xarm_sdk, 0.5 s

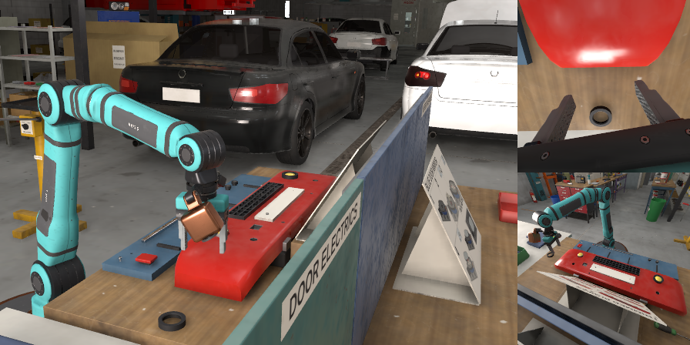R 721 -160 112, 0 1 -100, 96 29 1, 80. Camera 1330 -1112 619, -43 86 -28, 89 45 2
arm.set_servo_cartesian([720.8, -159.9, 112.3, 179.7, -0.5, 106.8])
arm.set_gripper_position(617)

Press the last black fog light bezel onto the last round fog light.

arm.set_servo_cartesian([722.3, -279.4, 71.2, 180.0, 0.0, 131.8])
